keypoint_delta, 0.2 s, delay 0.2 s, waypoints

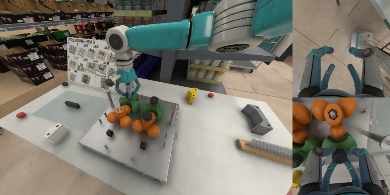R -79 282 344, 0 100 0, -31 0 95, 32, tips 0 -27 123, 20 0 121, 0 18 120, -22 0 121. L -464 208 -84, 0 100 1, 39 -1 92, 54, tips 0 34 123, 33 0 123, 0 -34 123, -33 0 123. Base. Head -25 42. Camera 1222, 0 67 74, 100 0 0

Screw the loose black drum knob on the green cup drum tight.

R500500497500499495498500504t500500500i501500500m500501500r499500500 L499499500500500495502500504t500499500i500500500m500500500r500500500 B500500500 E500500
